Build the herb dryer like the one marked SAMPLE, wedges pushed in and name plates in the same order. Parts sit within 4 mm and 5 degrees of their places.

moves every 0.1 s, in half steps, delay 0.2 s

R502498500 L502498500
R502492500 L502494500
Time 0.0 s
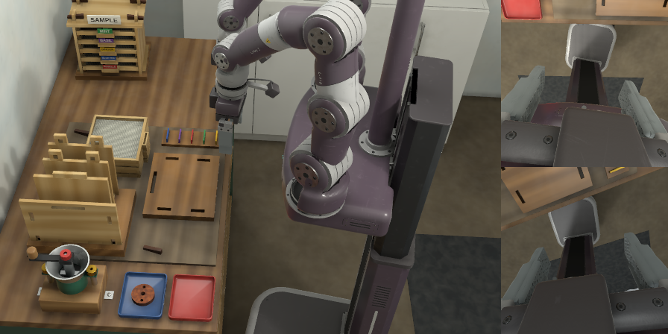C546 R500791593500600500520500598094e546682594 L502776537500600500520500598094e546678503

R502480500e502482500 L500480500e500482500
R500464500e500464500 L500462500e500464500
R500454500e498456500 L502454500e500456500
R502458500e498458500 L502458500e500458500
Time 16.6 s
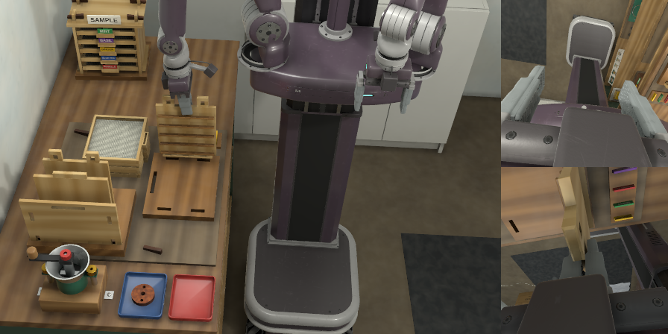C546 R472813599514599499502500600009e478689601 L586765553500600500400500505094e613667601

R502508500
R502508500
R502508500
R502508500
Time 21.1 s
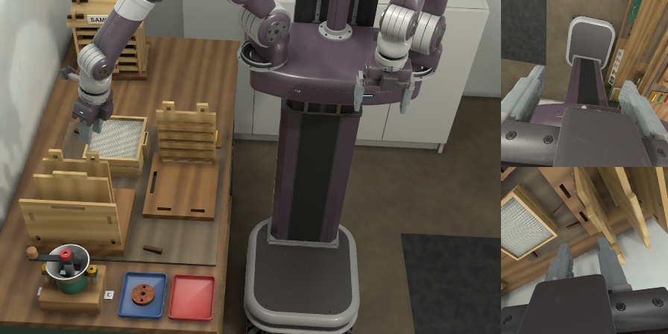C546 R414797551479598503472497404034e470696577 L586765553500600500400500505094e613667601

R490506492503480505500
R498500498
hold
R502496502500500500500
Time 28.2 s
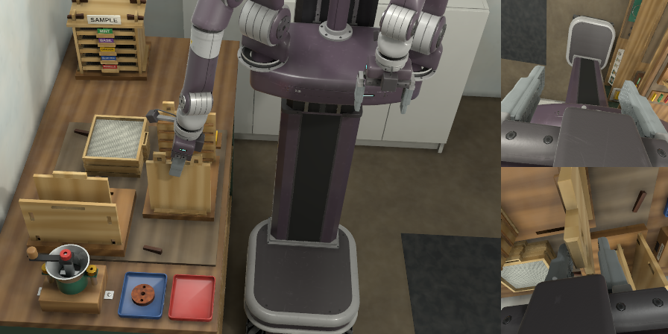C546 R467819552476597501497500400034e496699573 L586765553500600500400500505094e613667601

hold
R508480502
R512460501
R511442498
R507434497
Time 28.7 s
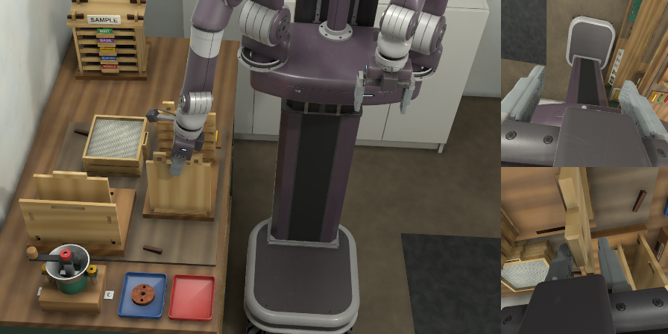C546 R468817552476597501497500400034e498696574 L586765553500600500400500505094e613667601

R493442496500500502500
R477456493502500502500
R463470490501500504500
R452478487501500504500
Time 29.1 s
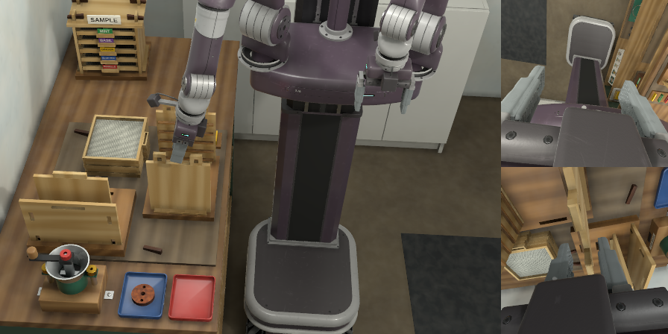C546 R468805551475597500497499400034e499687577 L586765553500600500400500505094e613667601

R429484480501500506500
R406488473500500508500
R386492469500500510500
R376492466500500510500
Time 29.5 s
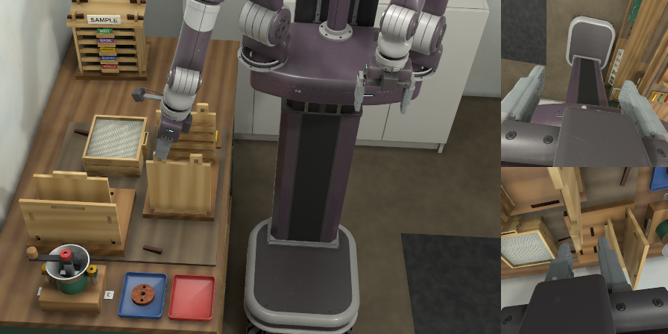C546 R455801547472596501497500400034e493687575 L586765553500600500400500505094e613667601

R372486466500500508500
R374482466
R390478469
R408478473
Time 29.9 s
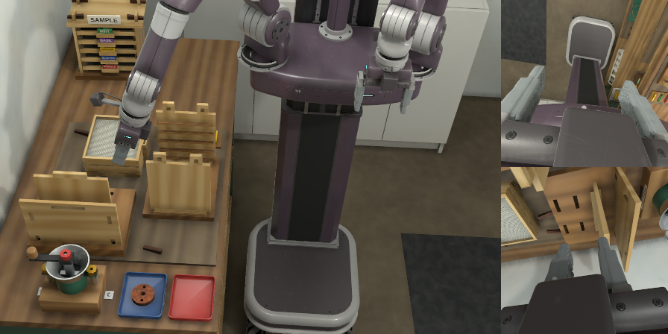C546 R429799540467594502497501400034e480694570 L586765553500600500400500505094e613667601

R434482481
R457486489
R479492495
hold
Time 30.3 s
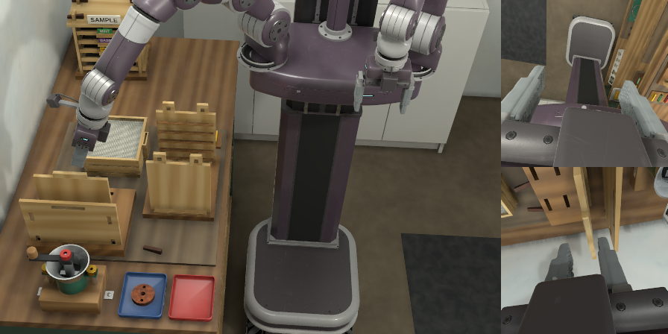C546 R411796535467594502497501400034e472699569 L586765553500600500400500505094e613667601

R502496500
hold
R502500502500500502500
R495518503
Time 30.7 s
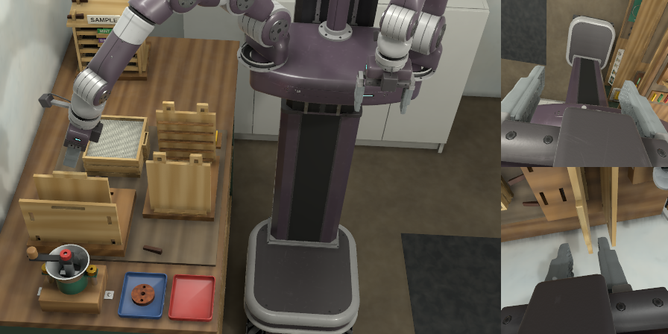C546 R409795534466594501497500400034e472700569 L586765553500600500400500505094e613667601

R489534502
R484548500
R482552500498500502500
R487542501
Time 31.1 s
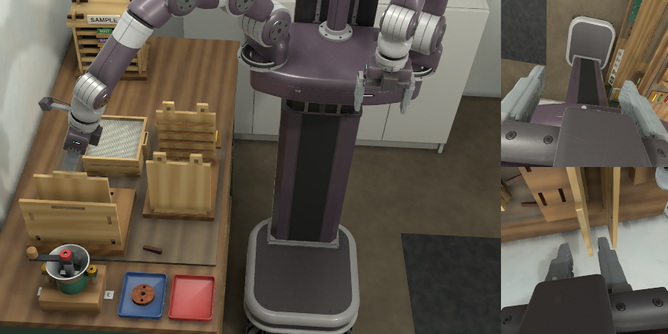C546 R407800534466594501497500400034e469705567 L586765553500600500400500505094e613667601

R491530502
R493520503
R495516503
R498510502
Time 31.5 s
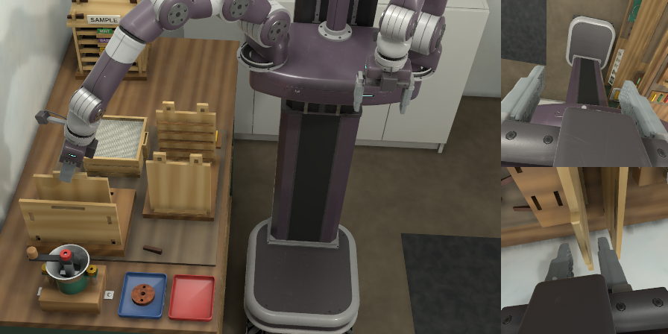C546 R404809534465594501497500400034e466711566 L586765553500600500400500505094e613667601

hold
hold
R503496503500500500466
R503498503
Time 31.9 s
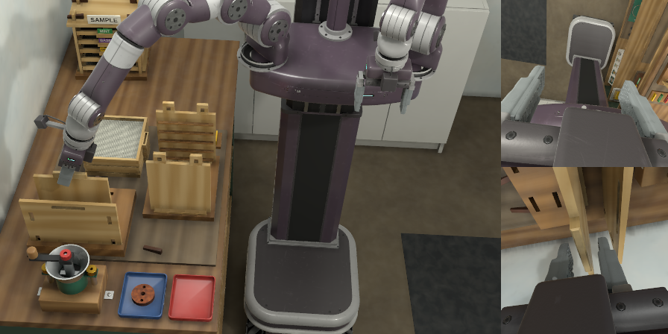C546 R403811534465594501497499400034e465712566 L586765553500600500400500505094e613667601

hold
hold
hold
hold
